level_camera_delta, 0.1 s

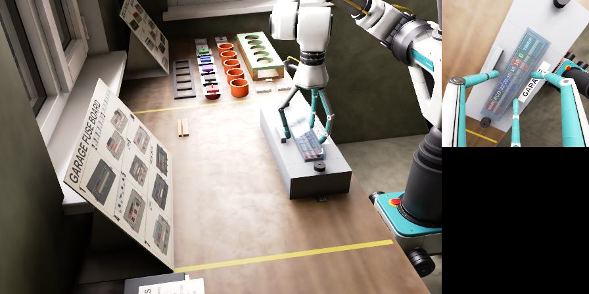R 198 581 911, 0 100 0, 99 0 12, 82, tips 0 -50 200, 38 24 201, -40 24 200. Base. Camera 666, -3 56 83, 100 6 0

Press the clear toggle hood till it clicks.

R500491500500500500501t500499500i502499499m499499499 B500500500
